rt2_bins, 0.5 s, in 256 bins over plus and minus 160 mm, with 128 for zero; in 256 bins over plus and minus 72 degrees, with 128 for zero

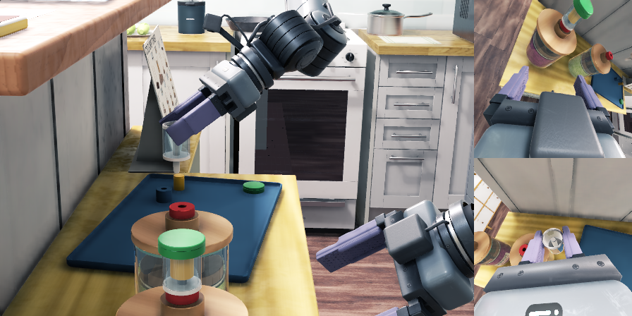R 434 -54 266, 78 26 -57, 32 -95 0, 38. L 234 280 183, 79 -22 -57, 5 -91 41, 94. Base. Camera 320 908 516, 3 -96 -29, -100 -3 1

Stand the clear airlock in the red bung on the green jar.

0 115 197 124 128 128 139 162 128 128 128 128 128 128 0 128 128 128
